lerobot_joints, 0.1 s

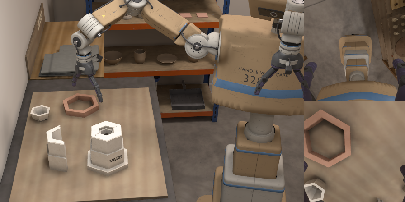R joints 20 125 -55 83 -62 37 15, 118 -706 133, 0 1 -100, 58 82 1, 126, tips 0 -85 139, 0 85 140. L joints 159 -18 -134 67 -40 84 -81, 346 5 351, 0 0 -100, 0 -100 0, 126, tips 0 75 146, 0 -74 147. Torso joints 505. Base. Camera 1648 -190 1122, -83 -14 -54, -17 99 1
{"right_j1.pos": 20.0, "right_j2.pos": 125.2, "right_j3.pos": -54.5, "right_j4.pos": 83.1, "right_j5.pos": -62.2, "right_j6.pos": 36.8, "right_j7.pos": 15.2, "right_grip.pos": 100, "right_thumb_x.pos": 0.0, "right_thumb_y.pos": -85.4, "right_thumb_z.pos": 139.2, "right_index_x.pos": 0.0, "right_index_y.pos": 85.2, "right_index_z.pos": 140.1, "left_j1.pos": 159.3, "left_j2.pos": -18.3, "left_j3.pos": -133.8, "left_j4.pos": 66.5, "left_j5.pos": -39.7, "left_j6.pos": 84.2, "left_j7.pos": -80.8, "left_grip.pos": 100, "left_thumb_x.pos": 0.0, "left_thumb_y.pos": 74.6, "left_thumb_z.pos": 146.0, "left_index_x.pos": 0.0, "left_index_y.pos": -74.1, "left_index_z.pos": 146.5, "t1.pos": 504.9, "forward.pos": 0.0, "left.pos": 0.0, "turn_left.pos": 0.0}

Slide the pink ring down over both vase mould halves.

{"right_j1.pos": 22.5, "right_j2.pos": 122.0, "right_j3.pos": -64.0, "right_j4.pos": 77.3, "right_j5.pos": -57.5, "right_j6.pos": 36.9, "right_j7.pos": 8.6, "right_grip.pos": 100, "right_thumb_x.pos": 0.0, "right_thumb_y.pos": -85.3, "right_thumb_z.pos": 139.3, "right_index_x.pos": 0.0, "right_index_y.pos": 85.5, "right_index_z.pos": 139.9, "left_j1.pos": 159.3, "left_j2.pos": -18.3, "left_j3.pos": -133.9, "left_j4.pos": 66.6, "left_j5.pos": -39.7, "left_j6.pos": 84.1, "left_j7.pos": -80.8, "left_grip.pos": 100, "left_thumb_x.pos": 0.0, "left_thumb_y.pos": 74.6, "left_thumb_z.pos": 146.0, "left_index_x.pos": 0.0, "left_index_y.pos": -74.1, "left_index_z.pos": 146.5, "t1.pos": 504.9, "forward.pos": 0.1, "left.pos": 0.0, "turn_left.pos": 0.0}
